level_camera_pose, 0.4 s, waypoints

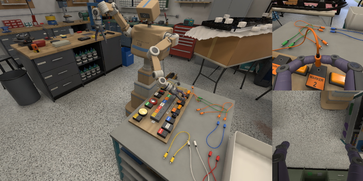R -342 328 1237, -1 100 -2, 80 0 -60, 126, tips 0 -74 146, 0 74 147. L 397 631 735, 84 43 -32, -34 -4 -94, 7, tips 0 13 129, 0 -11 130. Base. Camera 1551, 0 60 80, 100 0 0
R414582559499600498580500440126t500500500i500500500 L599658434584543468466496406007t500500500i500500500 B500500500

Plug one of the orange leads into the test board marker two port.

L599658434584543467466496406000t500494497i500514490
